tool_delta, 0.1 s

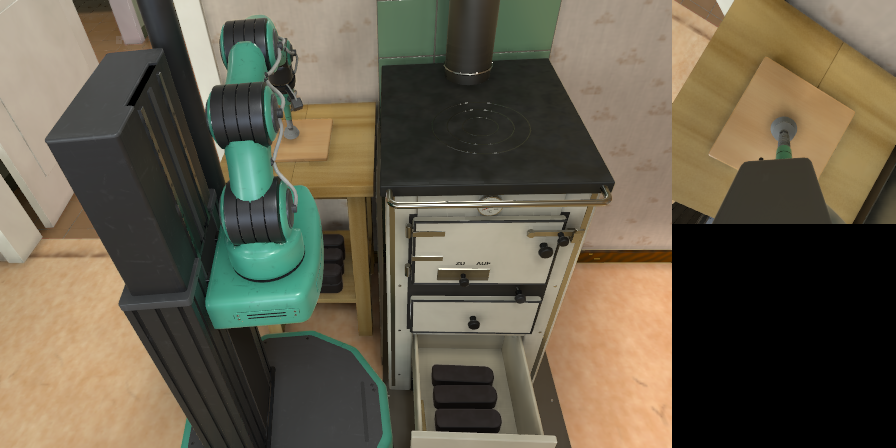R -186 748 1199, -3 96 27, 86 -12 50, 40. Camera 1493, -6 68 74, 100 8 0

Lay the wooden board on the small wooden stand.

R510504463494509500500
